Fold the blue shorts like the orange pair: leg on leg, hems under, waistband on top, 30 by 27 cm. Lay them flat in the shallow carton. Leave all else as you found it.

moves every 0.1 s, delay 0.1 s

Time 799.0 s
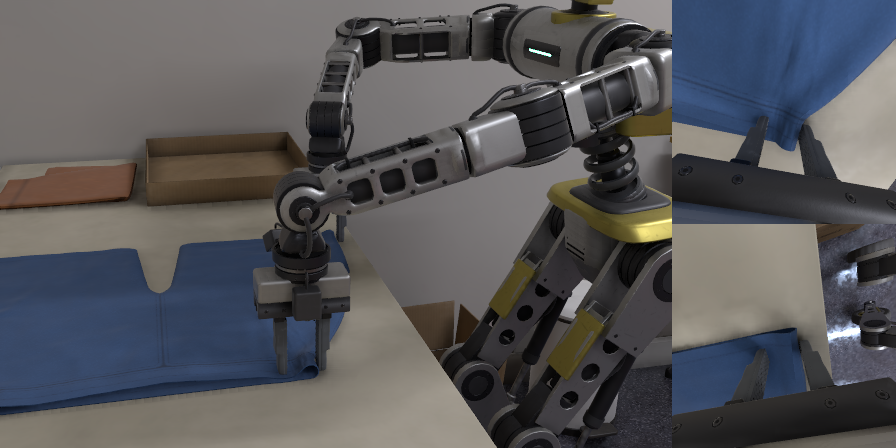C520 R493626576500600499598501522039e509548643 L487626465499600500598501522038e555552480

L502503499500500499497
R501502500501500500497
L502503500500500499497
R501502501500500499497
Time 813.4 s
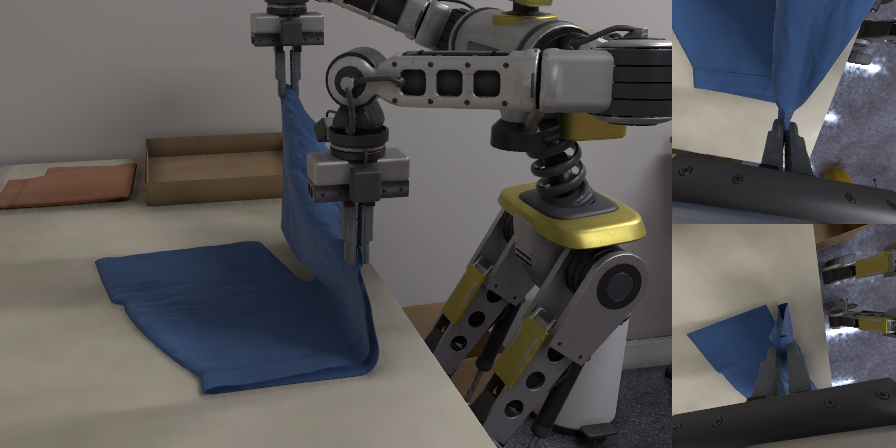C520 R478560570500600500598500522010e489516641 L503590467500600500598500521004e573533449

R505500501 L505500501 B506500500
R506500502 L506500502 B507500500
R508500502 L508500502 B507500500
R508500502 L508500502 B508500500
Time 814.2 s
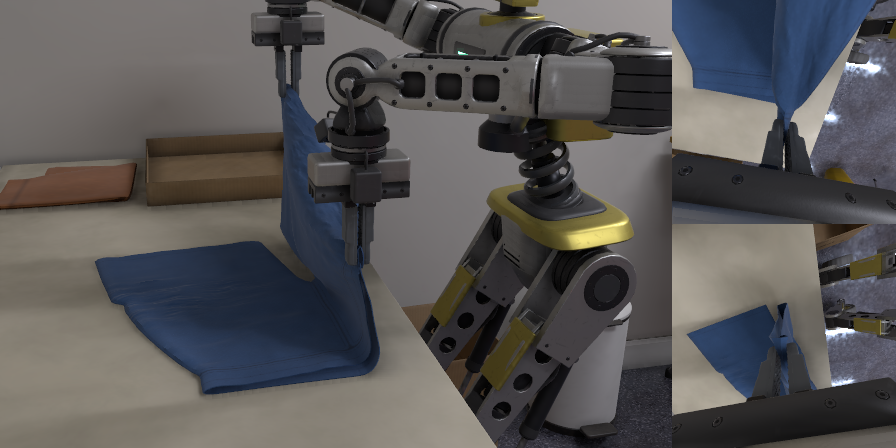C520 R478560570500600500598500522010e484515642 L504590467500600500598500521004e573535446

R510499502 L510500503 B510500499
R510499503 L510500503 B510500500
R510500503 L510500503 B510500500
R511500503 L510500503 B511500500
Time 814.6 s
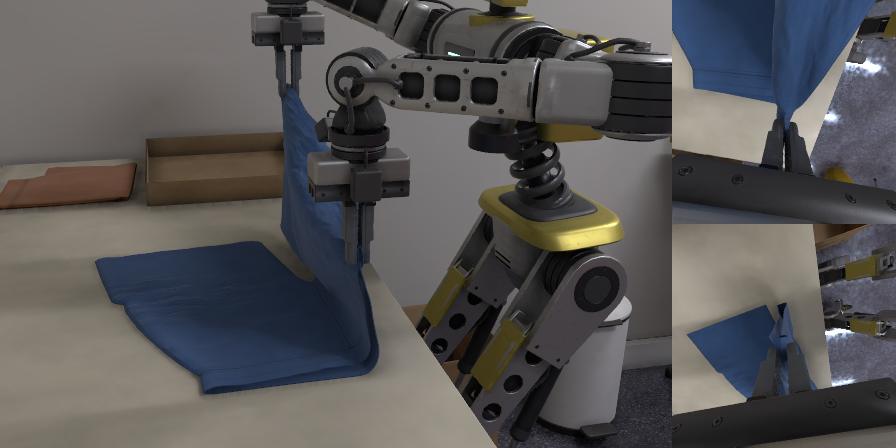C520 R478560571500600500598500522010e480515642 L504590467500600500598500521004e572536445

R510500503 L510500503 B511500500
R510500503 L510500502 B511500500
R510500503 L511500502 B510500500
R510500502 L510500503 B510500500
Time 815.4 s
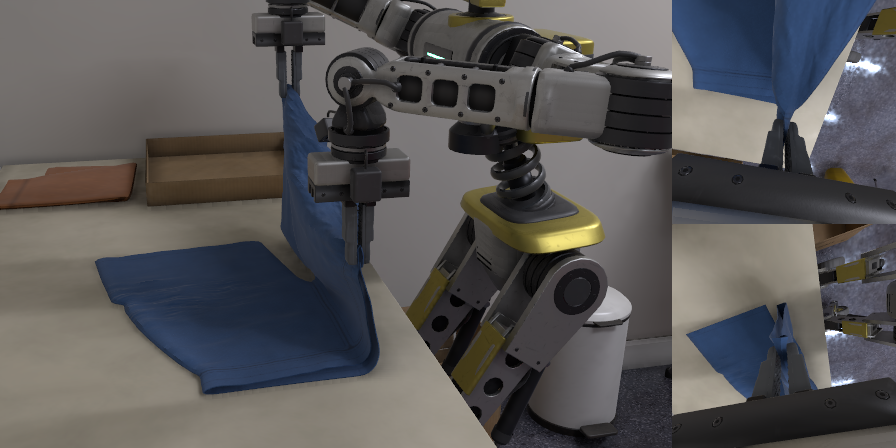C520 R478560571500600500598500522010e472514642 L504590467500600500598500521004e571539442

R507500502 L507500502 B507500500
R507499502 L507500502 B507500500
R506499502 L506500501 B506500500
R505500502e502496502 L505500501 B505500500
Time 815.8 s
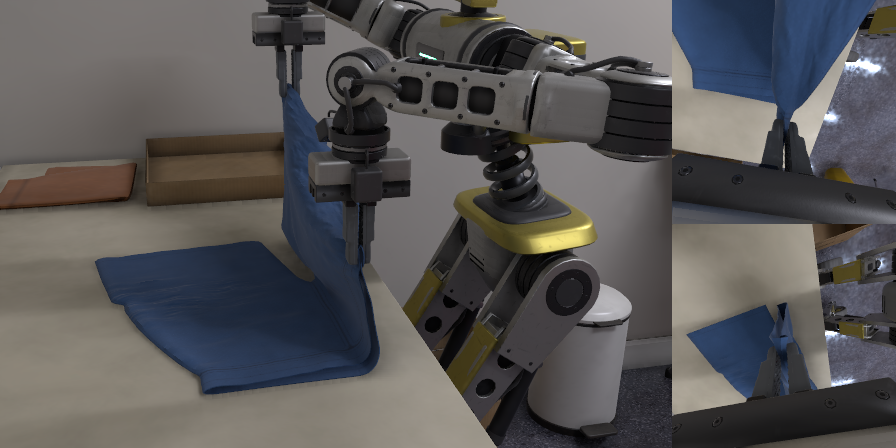C520 R479560571500600500598500522010e469514641 L504590467500600500598500521004e571540442

R505500501 L505499501 B505500500
R504500501 L504499501 B504500500
L502500500 B503500500
R502500501 L502500500
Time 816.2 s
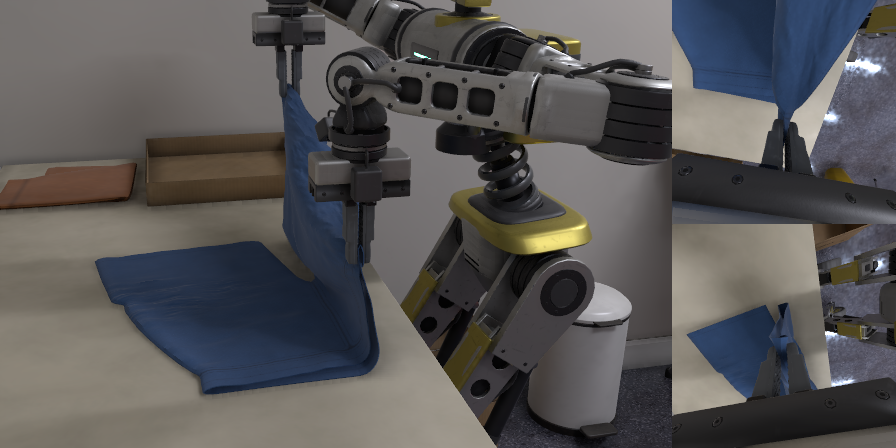C520 R478560571500600500598500522010e468512641 L504590467500600500598500521004e571541441

hold
hold
hold
hold
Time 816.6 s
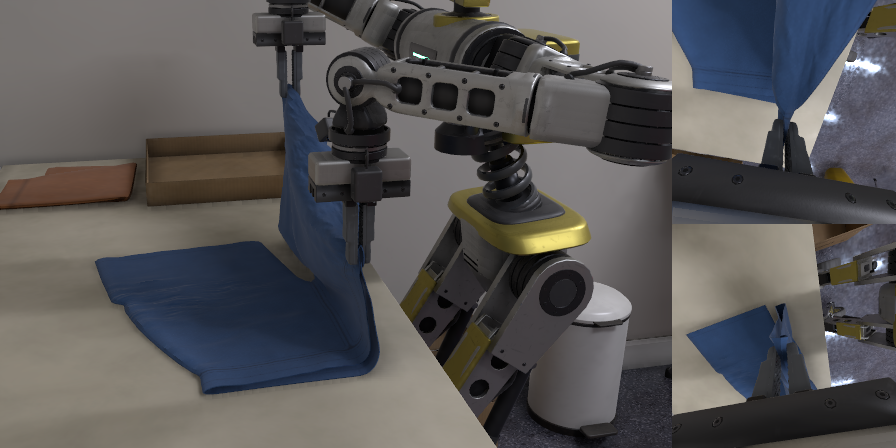C520 R479560571500600500598500522010e467512641 L504590467500600500598500521004e571541441

hold
hold
hold
hold
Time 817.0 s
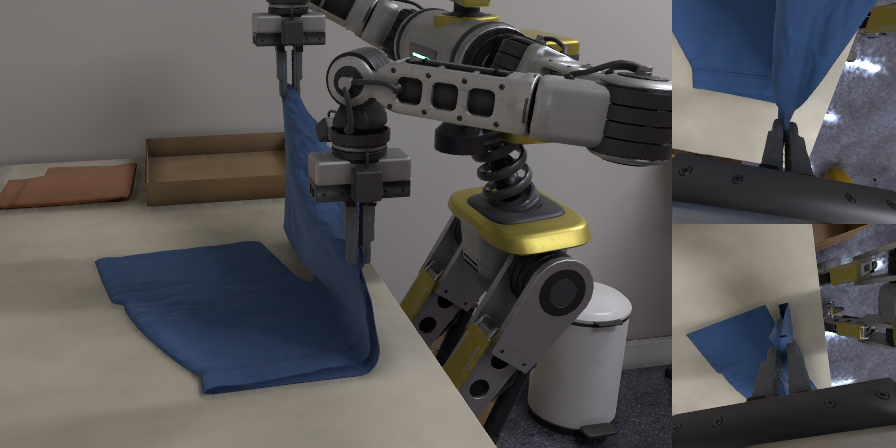C520 R479560571500600500598500522010e467512641 L504590467500600500598500521004e571541441

hold
hold
hold
hold
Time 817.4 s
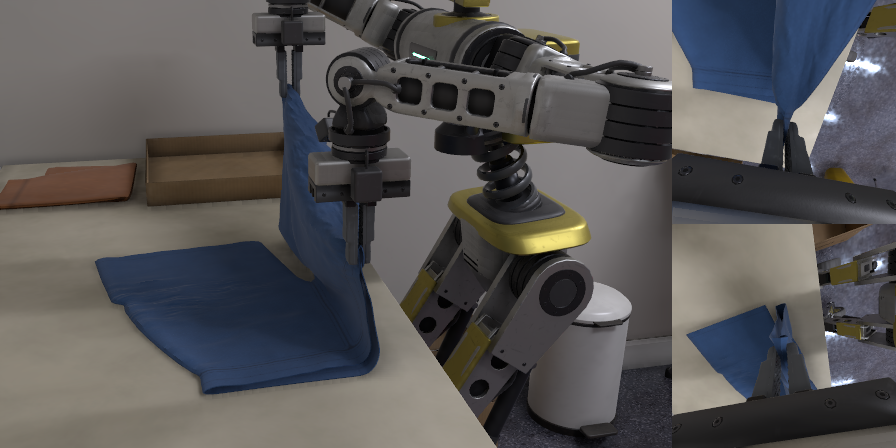C520 R479560571500600500598500522010e467512641 L504590467500600500598500521004e571541441

hold
hold
hold
hold
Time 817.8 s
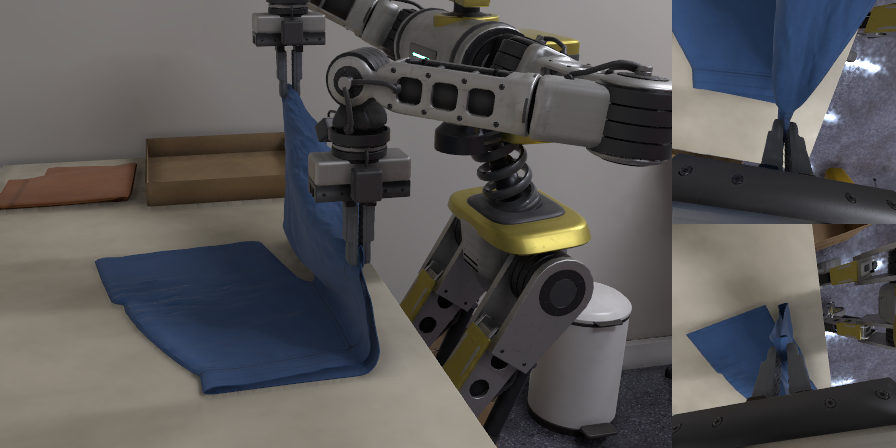C520 R479560571500600500598500522010e467512641 L504590467500600500598500521004e571541441

hold
hold
hold
hold
hold
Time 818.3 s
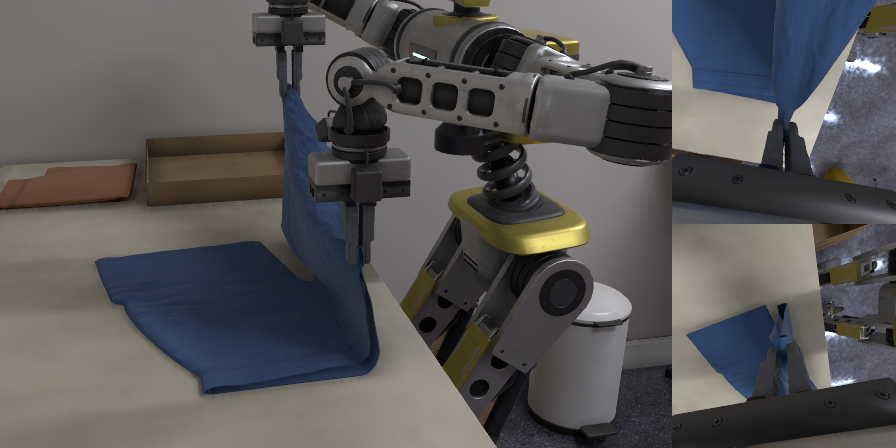C520 R479560571500600500598500522010e467512641 L504590467500600500598500521004e571541441

hold
hold
R498500500
R496500499 L499500500
R493500498 L497500499500500499500
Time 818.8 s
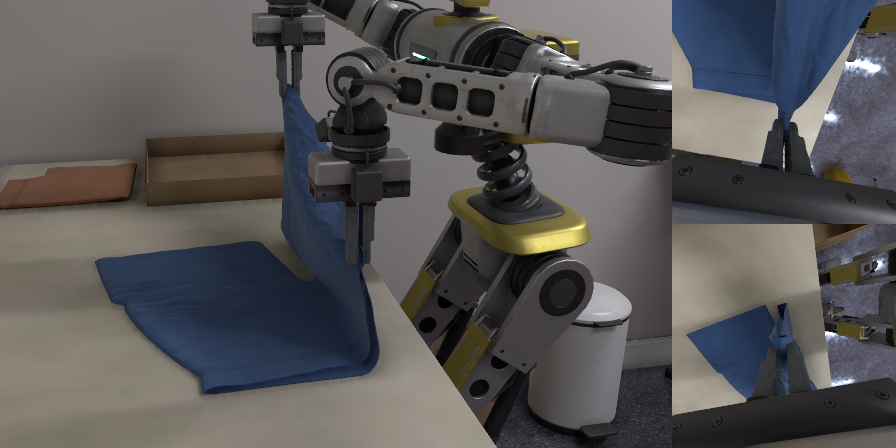C520 R478560571500600500598500522010e467513641 L504590467500600500598500521004e571541441

R490501497 L495500498
R486502496 L494501498500500498500
R483502495500499500500 L494501498
R479503494 L492501498501500498500
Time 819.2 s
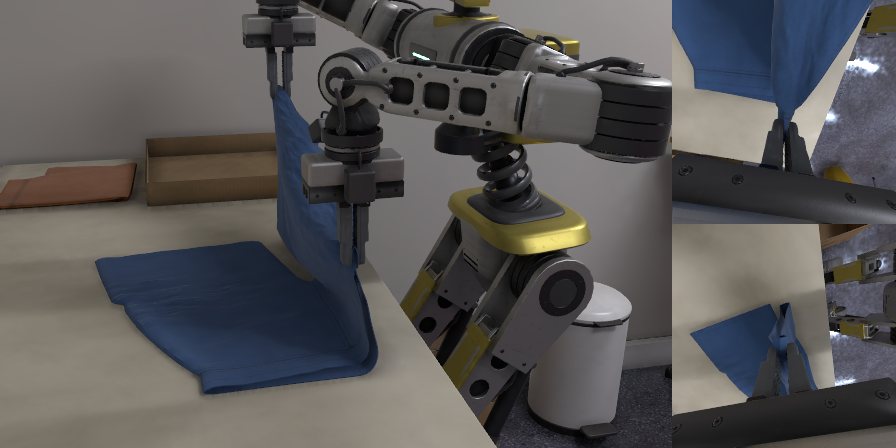C520 R475561570500600500598500522010e466514641 L502590466501600500598499521004e568540441

R477505493 L490502498501499497500
R474507492 L489503497501499496500
R471508491500499500500 L488503496501500496500
R469510491 L487504496501500496500
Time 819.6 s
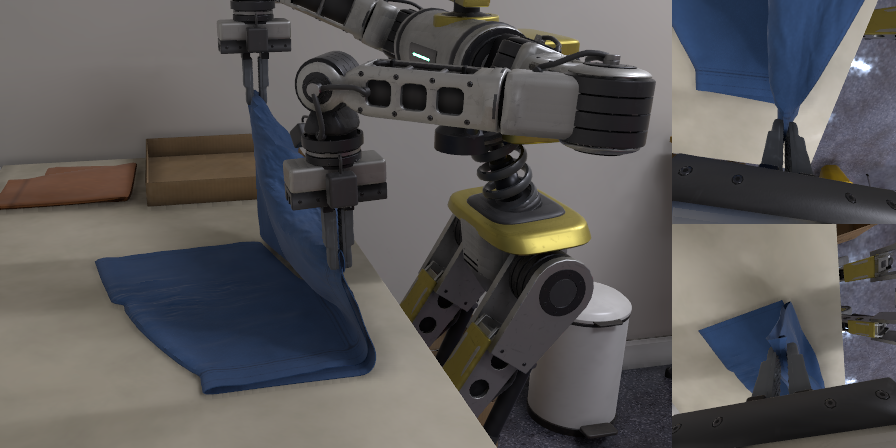C520 R464563566501600500597499522010e465517638 L498591465506600502597493522004e562538441

R468512491500499500500 L486506496501499496500
R469513491 L486507496501499496500
R471514491499499500500 L486507496501499496500
R473515492e497506489 L486507496501500496500
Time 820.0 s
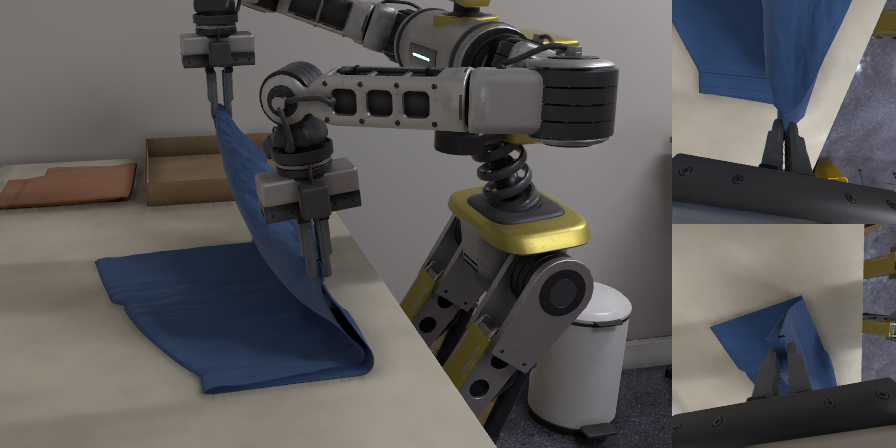C520 R450568562502600501597498524010e462521633 L492594464513599503596487523004e554536441

R474517493500499500500 L486507497501500496500
R475519492500498500500 L486509497501499495500
R477522493 L486512496501499495500
R478525494500499500500 L487513496501500495500
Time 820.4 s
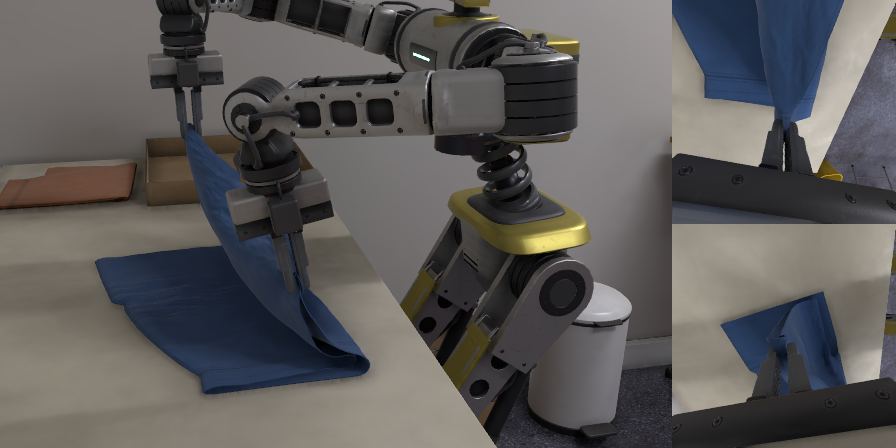C520 R438576559502600500597498526010e460525627 L485598462520598505595479523004e544536443

R479527494500499500500 L487514496501500495500e476499507
R481528494500498500500 L488514497501499495500
R482529494 L488513497501499496500
R482528495500499500500 L490514497501499496500
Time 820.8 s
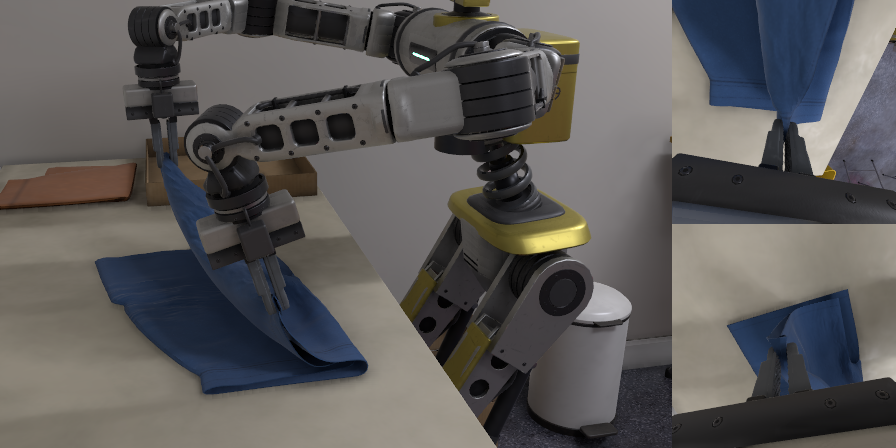C520 R429588556503600501596497528010e459532621 L479604461528596507593471524004e534536446

R483528495 L490514497501499496500
R485529495500499500500 L491514497501499496500
R486529496500499499500 L492514498501499496500
R488528497 L493513498501499496500
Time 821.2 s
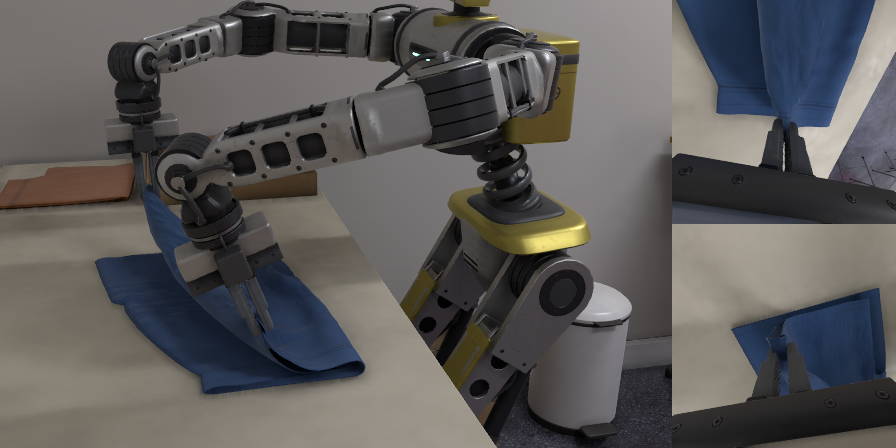C520 R421601554504600501595496529010e459540614 L475610459534594509590465525004e526539449

R490526497 L494513498501500497500
R492523497501500500500 L495512499500500498500
R493521498 L496510499500500498500
R495519498 L497509499
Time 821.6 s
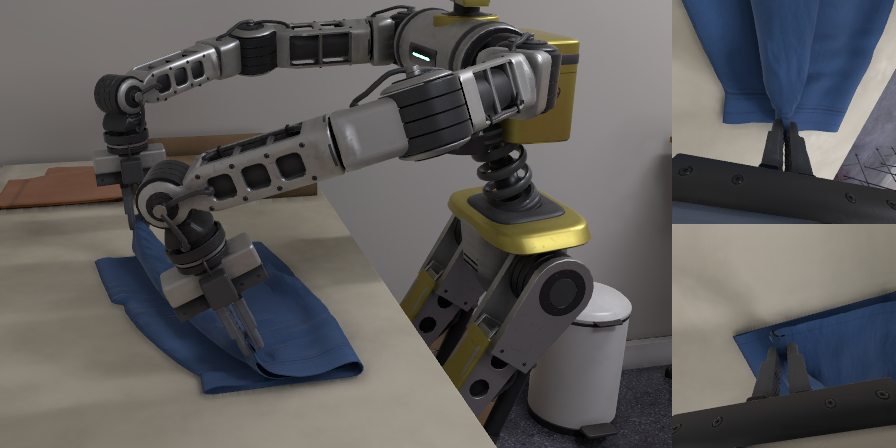C520 R416612553505600502595494530010e460547606 L472616459538592511588461525004e520543453

R496516499500500499500 L498508500501500499500
R497512499 L498507500
R498510499 L499505499500500499500
R499507500 L499503500
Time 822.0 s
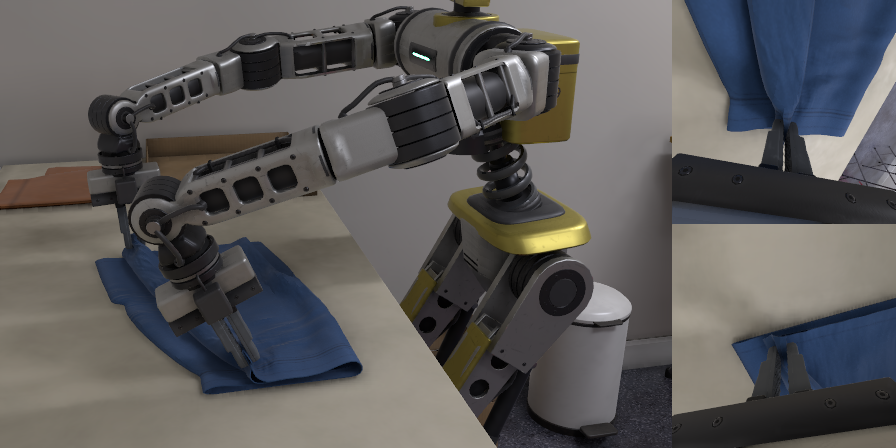C520 R414620552507600502595493530010e462552601 L471620459540591511588459524004e517546455

R499504500 L500502500
L500501500
hold
hold
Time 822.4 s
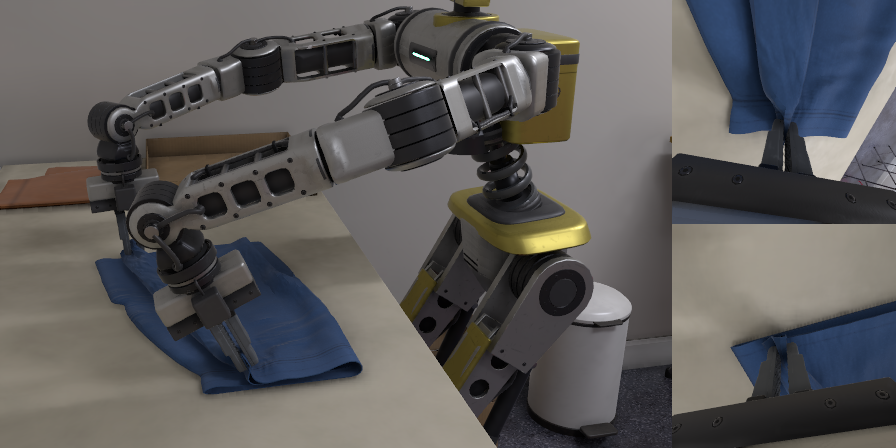C520 R414622552506600502595493530010e462553600 L471621458540591511588458524004e517546455

R501495500 L500498500
R503488501 L501495500
R505478502 L503490501
R508469503 L505485502500501501500
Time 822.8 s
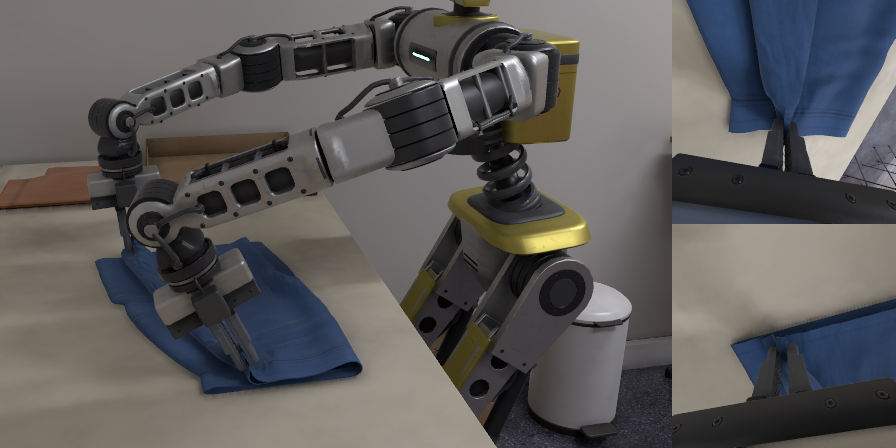C520 R415619552506600502595494530010e462551602 L471620458540591511588458525004e517546455

R513461504 L507480502499501503500
R518455505500501499500 L510477502499500503500e518483490
R521455506 L512476503499500503500
R523457507 L513477503499501504500
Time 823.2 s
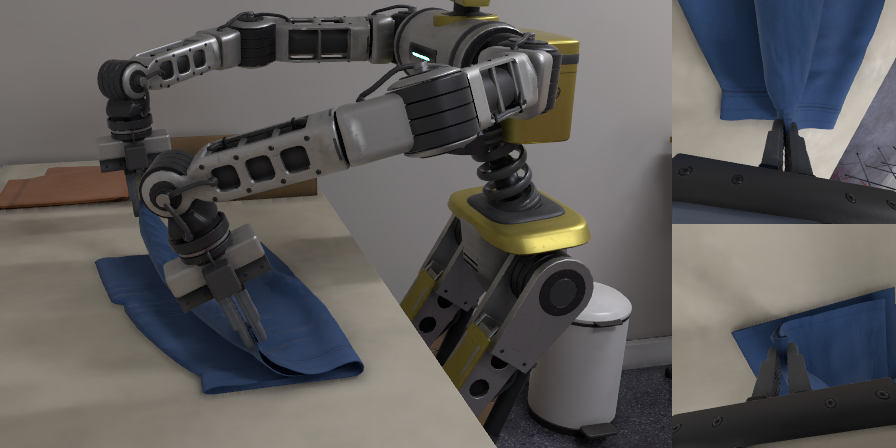C520 R419606554506600502595494530010e459541611 L473613459537592510589461524004e523540451

R525459508500501500500 L514479503499501504500
R528461509 L516480504499501504500
R532464510500501499500 L518481505499501505500
R537465510 L520482505499501506500
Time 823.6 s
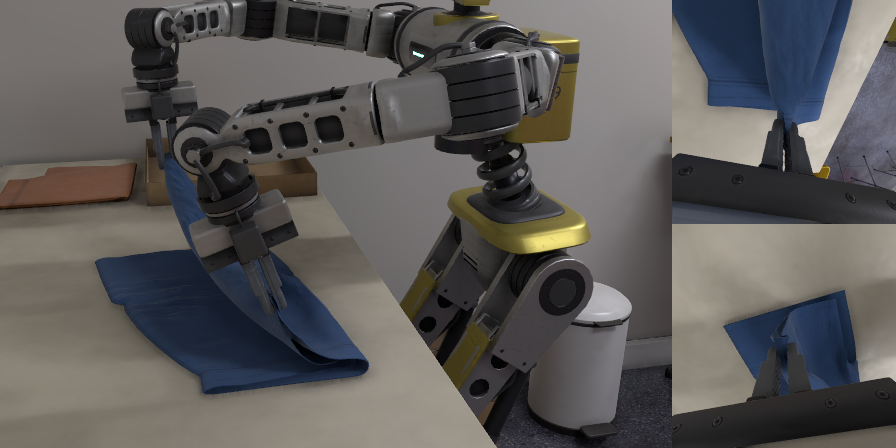C520 R430587557506600501596494528010e459531622 L479603461531595508592468524004e534536446

R541466511501501499500e506479519 L521483505499500506500
R542468512501502500500e508478519 L521485505498500506500
R539474512e507483517 L519489505499501505500
R534480510500501499500e506487514 L516492504499501503500
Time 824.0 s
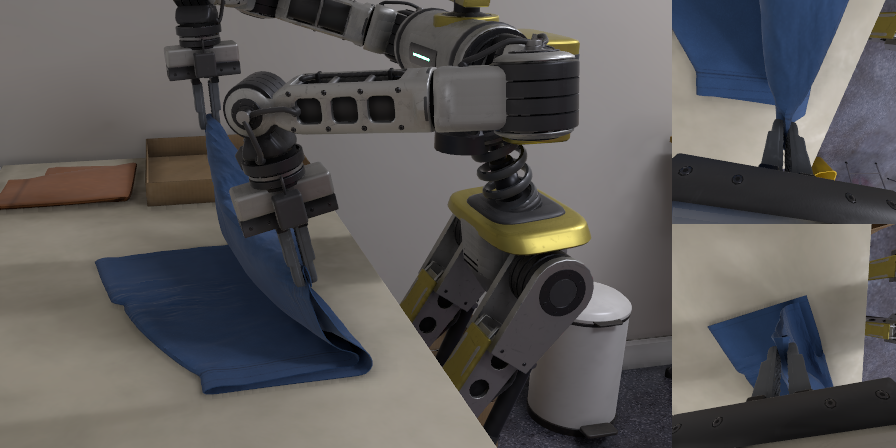C520 R447571561506600502596494527010e462522631 L488595463522597506594477524004e548535442

R524487507 L510495502499500502500
R514492504 L506497501
R505497501
R499501499 L499500500
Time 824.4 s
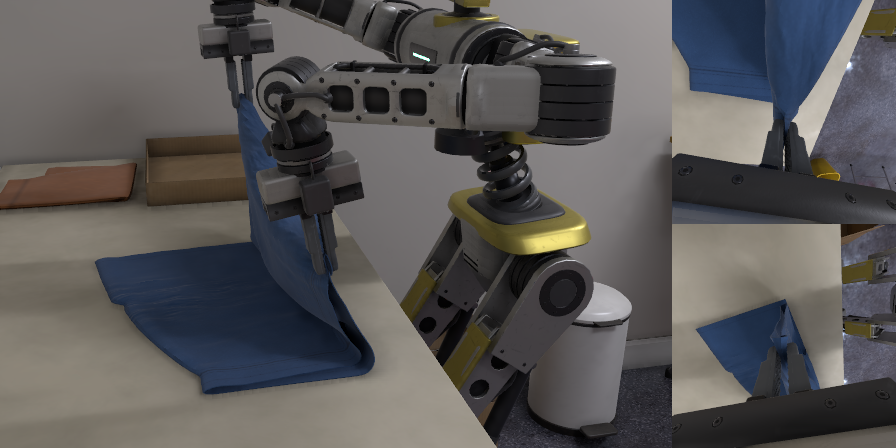C520 R460563565506600502597493525010e464518636 L495592464517598504596482523004e554536441

R494505498500500499500 L496502499
R491507497500500499500 L494503499
R488509496500500499500 L493504498500500499500
R485511496500499499500 L492505498500499498500
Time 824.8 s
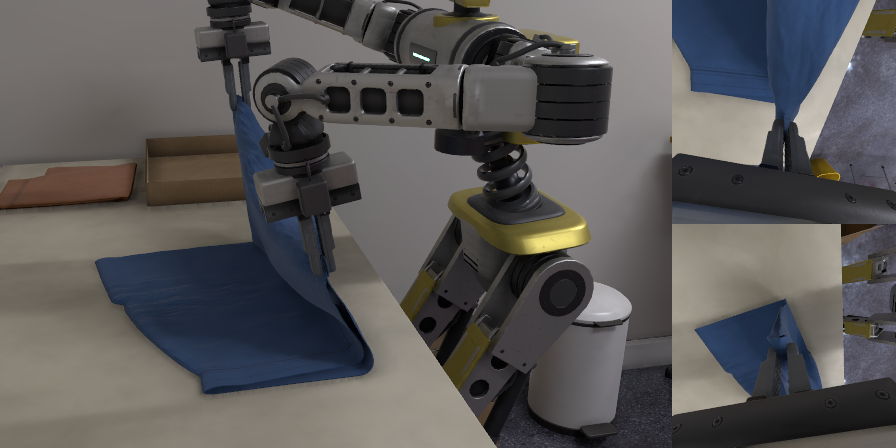C520 R459564565507600502596492525010e463519635 L494592464518598504596482523004e553536441

R482515495501499498500 L490506498501499498500
R480517495501500498500 L489507497501499497500e484495503
R479520494501500498500 L488509497501500497500
R478522494500499498500 L487509497501500497500
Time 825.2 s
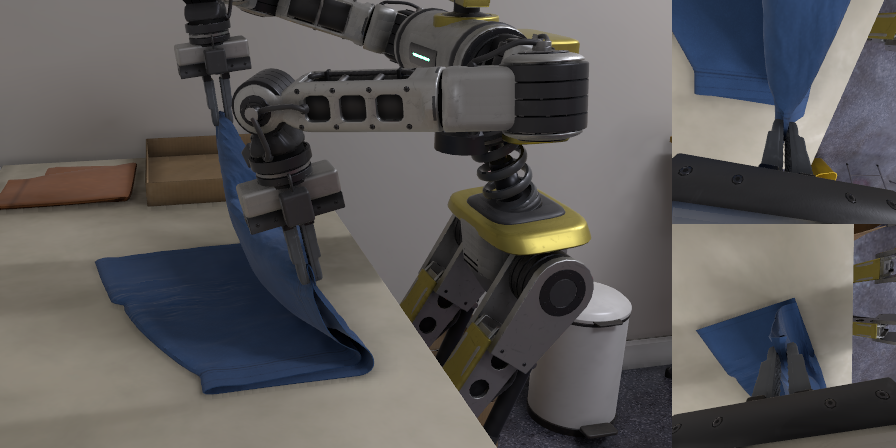C520 R451571563511599503596489526010e461523631 L489595463522597506594478524004e547535442

R478523493500499498500 L487511497500500497500
R478524494501500497500 L487512497500500497500
R479525494501499498500 L488512497501500496500
R480526494500499498500 L488513496501500496500
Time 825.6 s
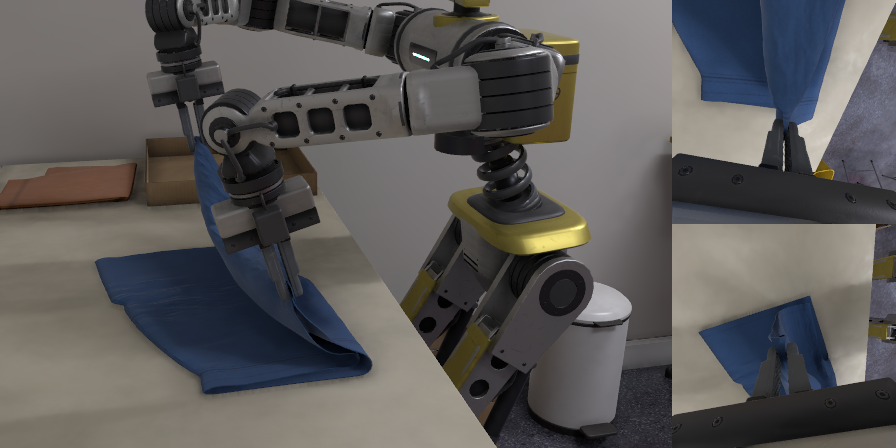C520 R441581560515599504595484527010e459529625 L483600462526596507593473524004e539535444

R481527494500500498500 L489513497501500496500
R481527495501500498500 L489514497501500496500
R482528495501499498500 L490514497501500497500
R484529495501499498500 L490514497501500497500
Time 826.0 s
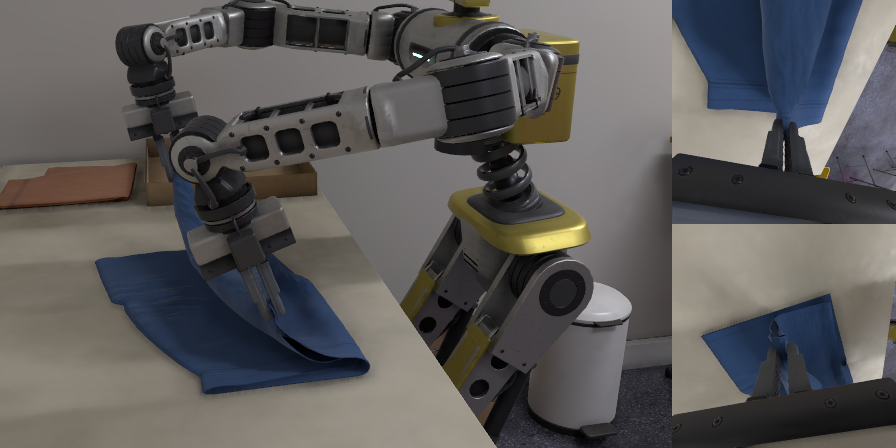C520 R432593558519598505594480527010e459537617 L478606461533594508591466524004e530537448

R485530495500499498500 L490515497501499497500
R485530496500499499500 L491516497501499497500
R488529497501499499500 L493515498500499497500
R491527497501499499500 L494513498500499498500
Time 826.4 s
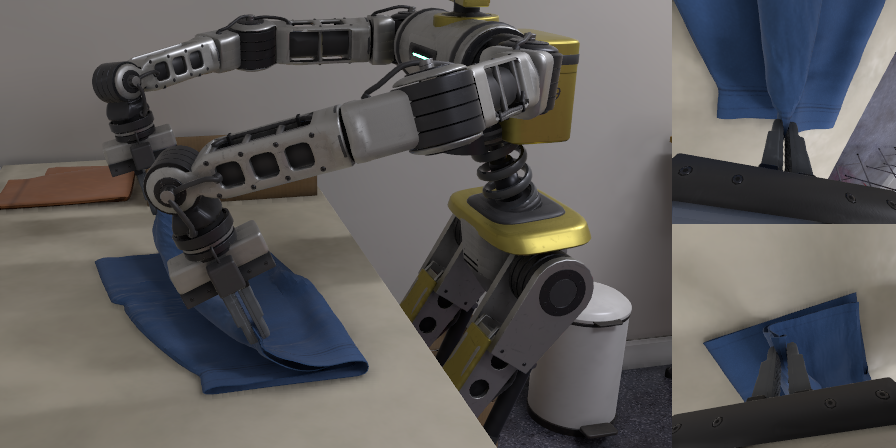C520 R426605556522597506593477528010e460545606 L474612459537592510589462524004e523541451

R493524498 L496512498
R495520499500500499500 L497511499501500499500
R497516499 L497509500
R498513499 L498507500500500499500
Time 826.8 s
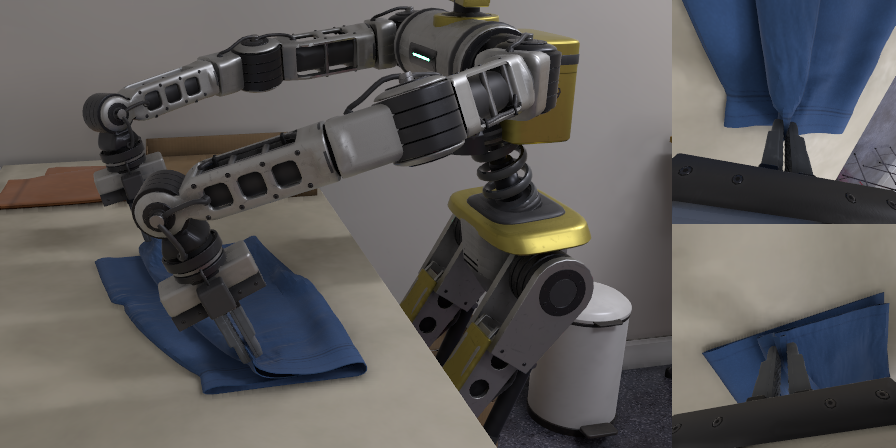C520 R422617555524597507592475529010e463552596 L472618459539591511588459524004e518545454

R499509500 L499504500
R499505500 L500502500e496497502
L500501500e497499501
Le499501500
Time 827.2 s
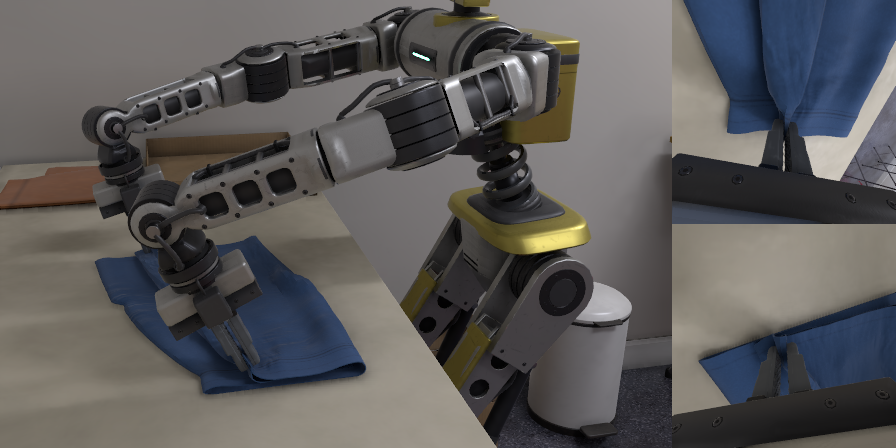C520 R421622555524597507592475529010e466555592 L471620459540591511588458524004e517545455

R500500500
hold
L500500500500500499500
hold
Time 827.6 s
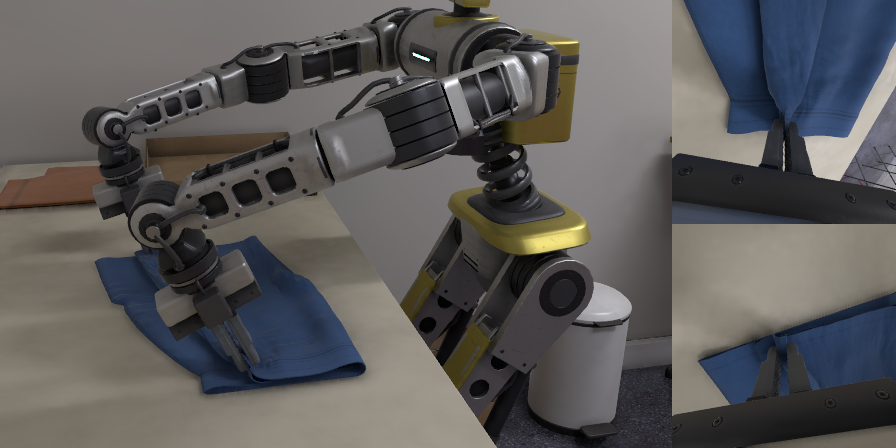C520 R421622555524597507592475529010e466555592 L471620459540591511588458524004e517546455

hold
hold
R500500500500500499540 L501500500500500500540
R500501500500500499540 L500500500500500500540
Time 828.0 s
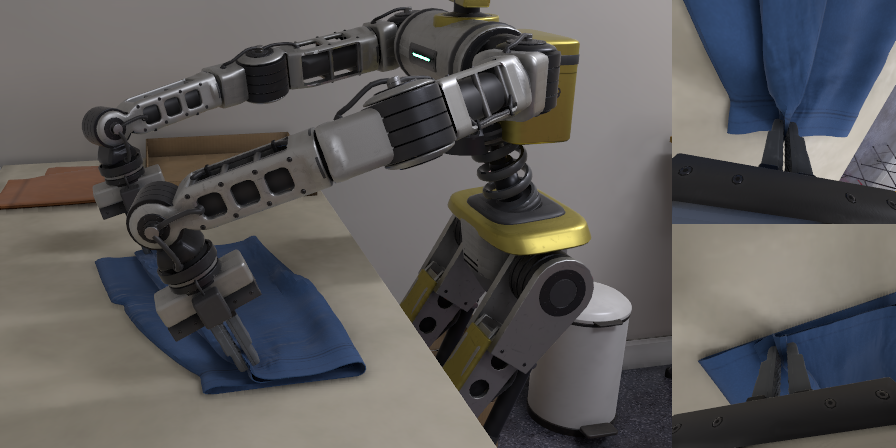C520 R421622555524597507592475529010e466555592 L471620459541591511587458524004e516546455

R501501499500500500540 L500500499500500500538
R500500500501500500517 L500500500
hold
R500500500500500500500
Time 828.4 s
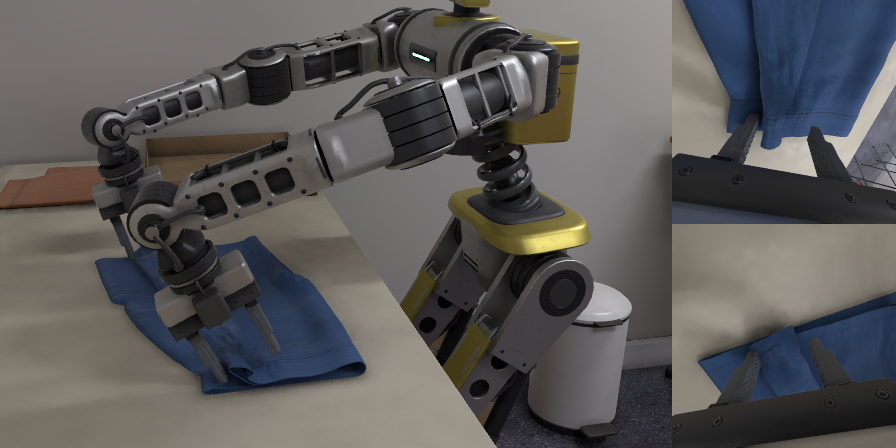C520 R421622555525597508592474529061e467556589 L471620459541591511587458524060e517546455

R499500501
hold
R500499499 L499499500
R499498499 L498497499
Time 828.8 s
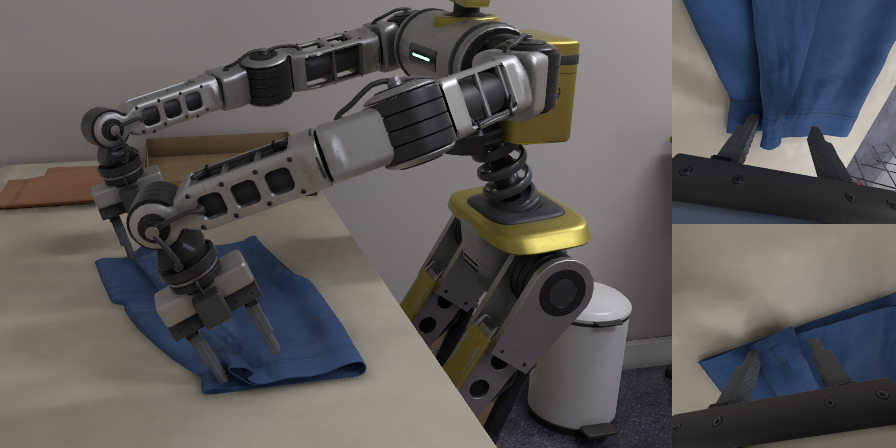C520 R421622555525597508592474529061e467556589 L471620459541591511587458524060e517546455

R499498500e507500489 L498496499
R498497500500500501500e503499495 L496495499500500501500
R496495499500500502500e495496507 L494494499500500502500
R489493498498500506500e488493517 L490492499499500505500
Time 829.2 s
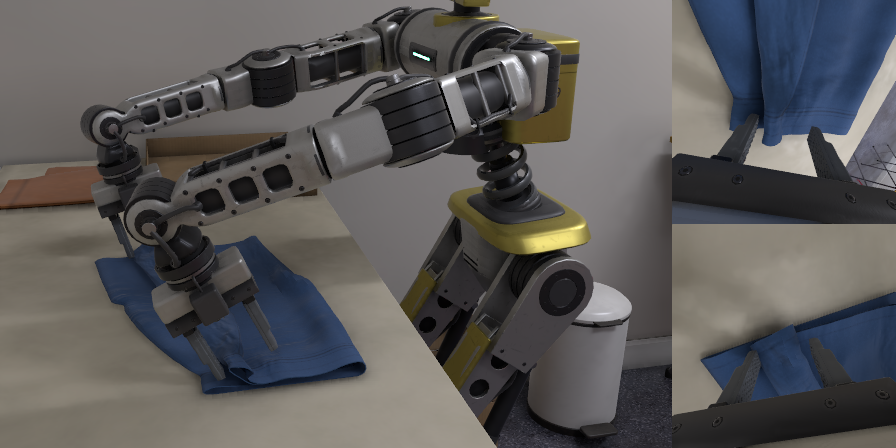C520 R421621554524597508592474529061e469556586 L470619458540591511588458524060e516545455

R484492497497500509500e486489525 L486490499497500508500
R485489496496500511500 L486488499497500510500
R489488496496500511500 L488487499497500511500
R493483494496500510500 L490484499497500511500
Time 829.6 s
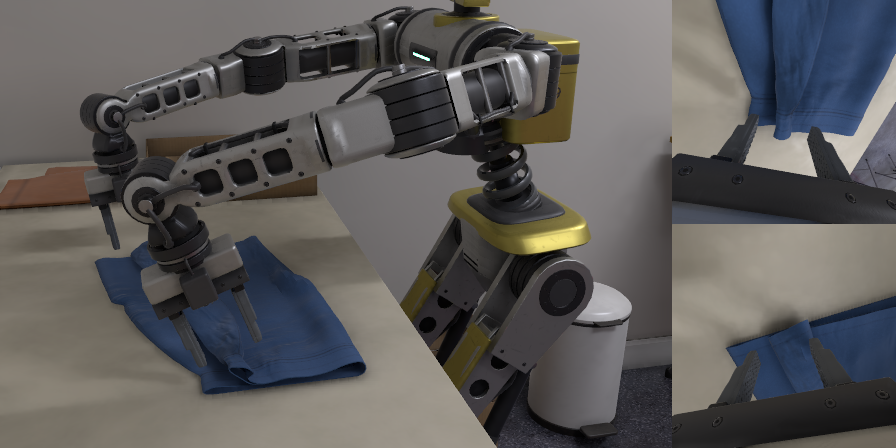C520 R415617553512599504595487530061e463551597 L465615458530595508592469525060e518542454

R497481493497500509500 L494482500497500510500
R499478492497500508500 L495479502497500509500
R501475491497500508500 L495477504497500509500e513486494
R502474491498500507500 L496478505498500508500
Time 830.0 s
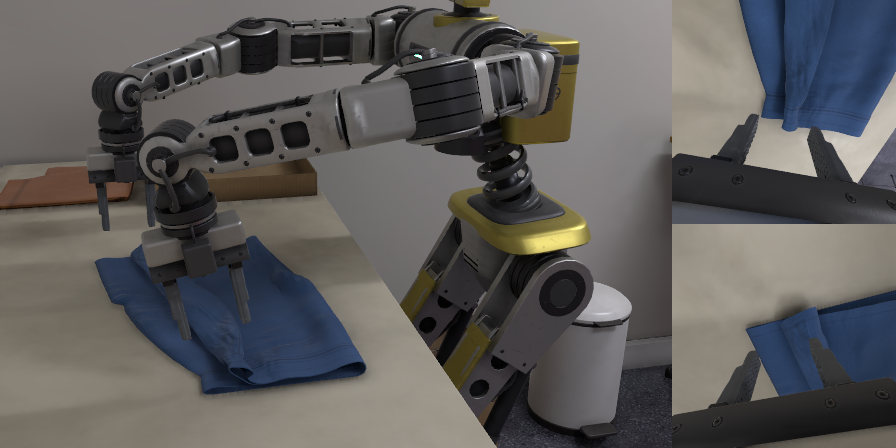C520 R413609550498600499595502530061e460544606 L461607458515599504595485526060e524538451

R503475492498500505500 L498479504498500507500
R504478493498500504500 L498482503499500506500
R504482494499500503500 L498485503499500505500
R502488496 L499490502499500503500
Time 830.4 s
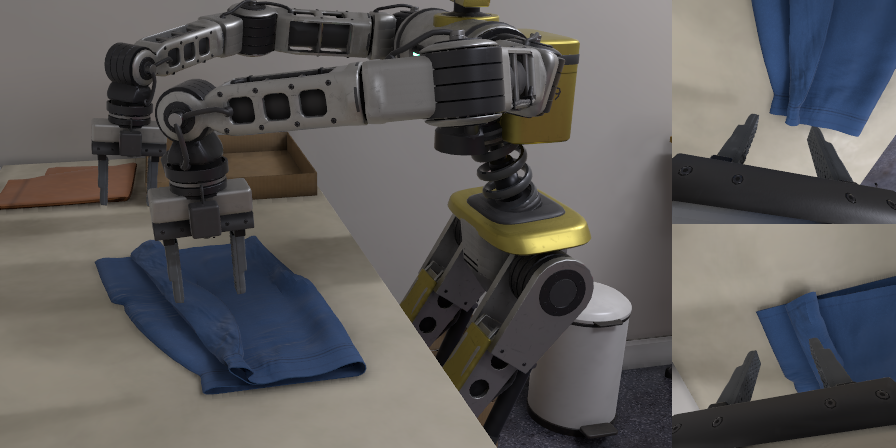C520 R414598547489599496595512530061e459537610 L460597460503600501596497527060e529533448

R501493497500500501500 L499494502
R501497498 L500497501500500501500
hold
R500500500
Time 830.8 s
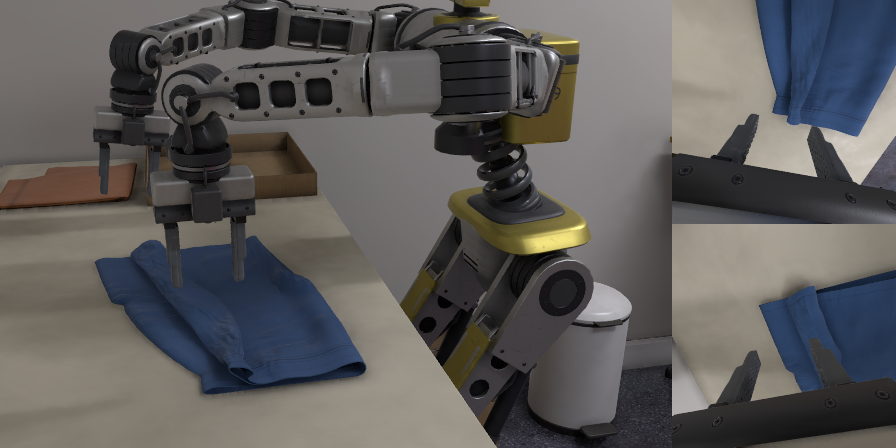C520 R415594545487599496594514530061e460535609 L460594461500600500596500527060e531532448

hold
R500500500500500500540 L500501500500500499540
R501501500500499500500 L500501501500499499500
R502501500500497500500 L500501502500497500500
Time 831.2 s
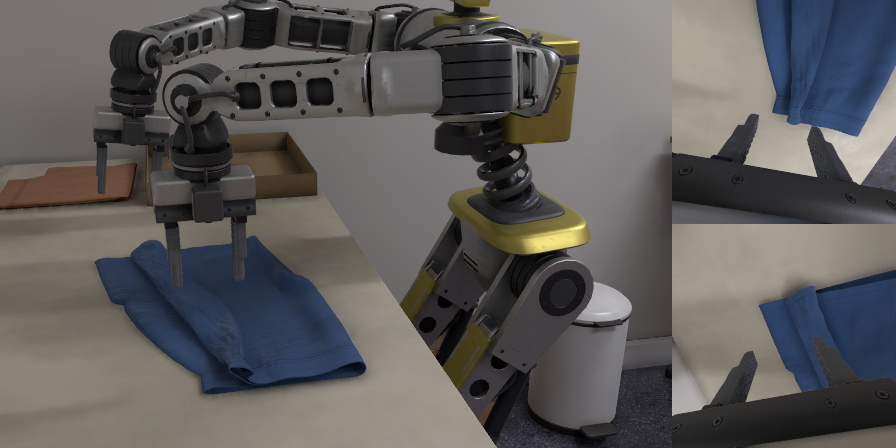C520 R415594545487599496594514530084e460535609 L460594461500600500596500527075e531532448

R503502500500495500500 L501502503500495500500
R505503499501493500500 L502503504500493500500
R507505499501490499500 L503504506500490500500
R509506498501487499500 L504505507500488500500
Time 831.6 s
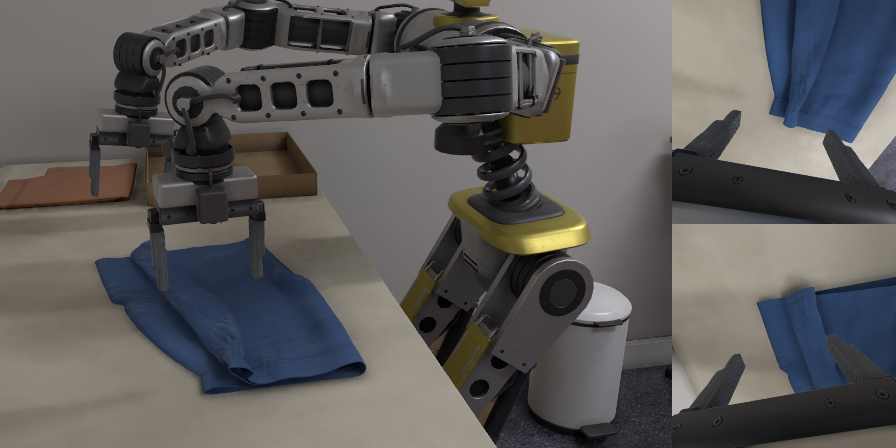C520 R417595545487599495591514539101e460535610 L460595462500600500593500536100e531533448

R510506498501484500500 L504506508500486500500
R511506498502482500500 L504507509500484500500e501498500
R512507498502482499500 L505507510500483500500
R512507498501483499500 L505507510500483500500
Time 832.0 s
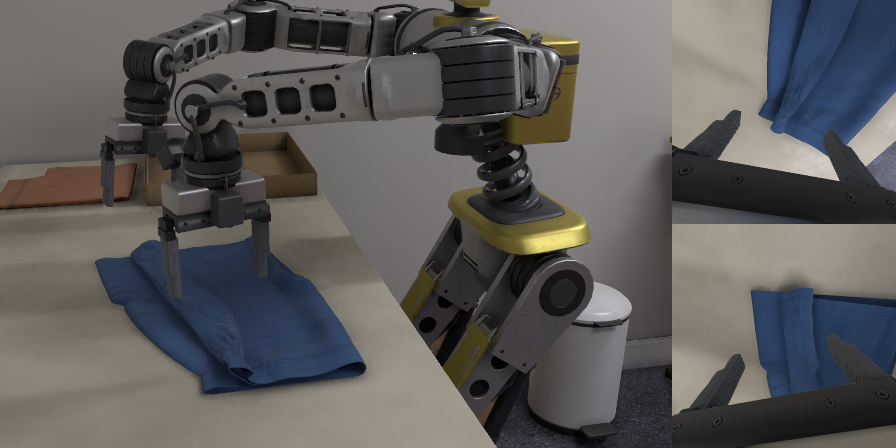C520 R422598544489599495579512560101e459536611 L462598466500600500583500556100e531533448

R512507498501483499500 L504507510500483500500
R512507498502482499500 L504507510500483500500
R512507498502482499500 L505507510500483500500
R512507498501482499500 L505507510500483500500
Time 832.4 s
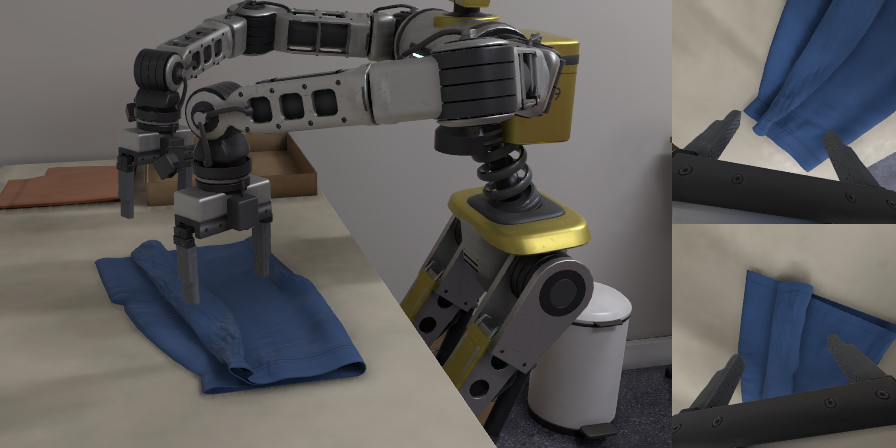C520 R427601543492600495560509580101e459538612 L464601471500600500565500576100e531533447

R512507498501482500500 L505507510500483500500
R512507498501483500500 L504507510501483500500e498498501
R512507498502483499500 L504507510501483500500
R511507499502482499500 L504506510500483500500
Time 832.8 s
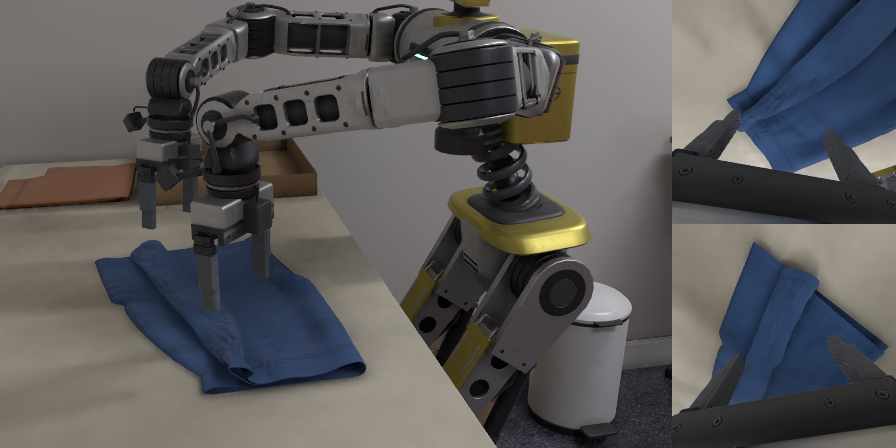C520 R432604542494600494539508592101e459539613 L466604474500600500546500589100e531534447

R512507498502482499500 L505507510500483500500
R512507498501482500500 L505507510500483500500
R512507498501482500500 L505507510500483500500
R511507499502483499500 L504507510500483500500
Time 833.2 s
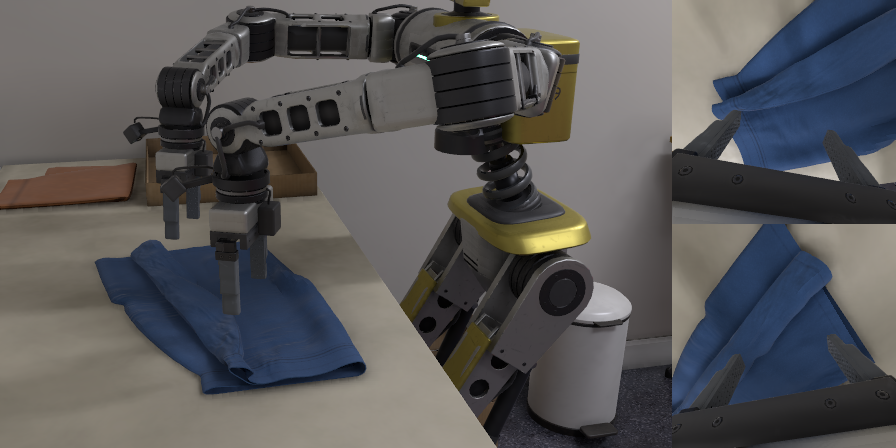C520 R437607541496600495512505599101e459541612 L468607479500600500521500598100e531534447

R512507499502483499500 L504507510500483500500
R512507498501482499500 L504507510500483500500
R512507498501482499500 L505506510500483500500
R512506498502483499500 L504506510500484500500e496499502
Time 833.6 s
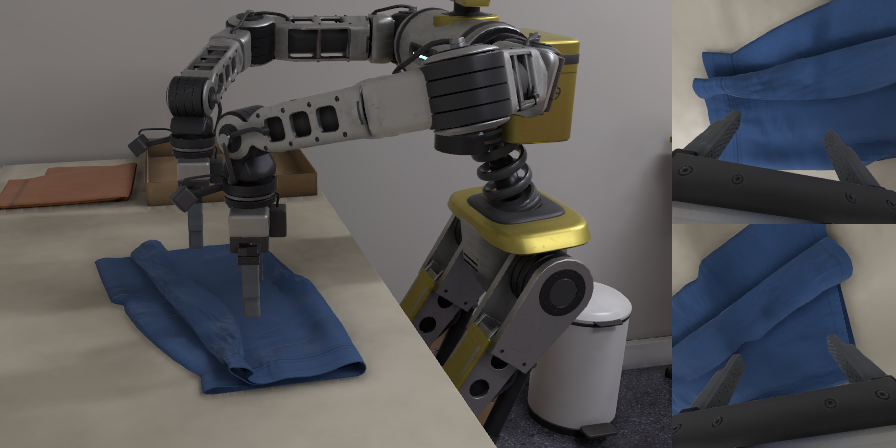C520 R443611541499600497481503598101e459542612 L471610484500600500492500600100e530535448

R511506499502484500500 L504507510501485500500e498498501
R509506499501485500500e501499497 L504506508500486500500
R507505498501488500500 L503504506500489500500
R506503499501491500500 L502503505500491500500
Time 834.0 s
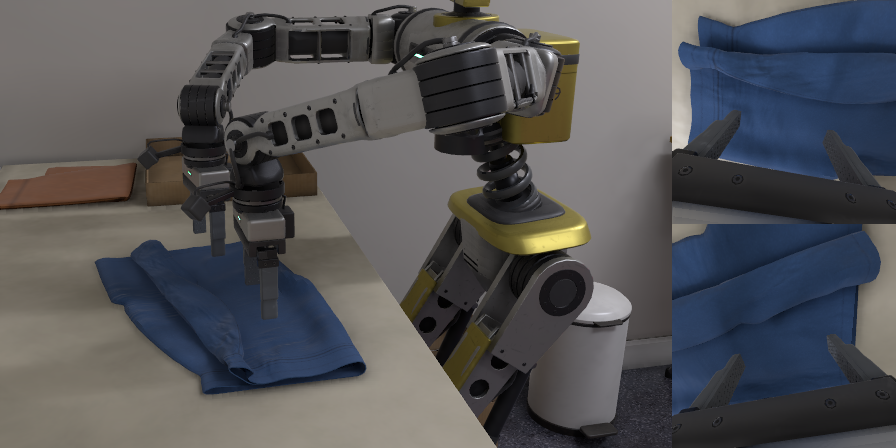C520 R447613540499600499458500591101e459543610 L472613488500600500469500595100e529535448

R505502500500494499500 L502503504500494500500
R502501500500497499500 L501502502500497500500
R501501500500499500500 L500501501
L500500500
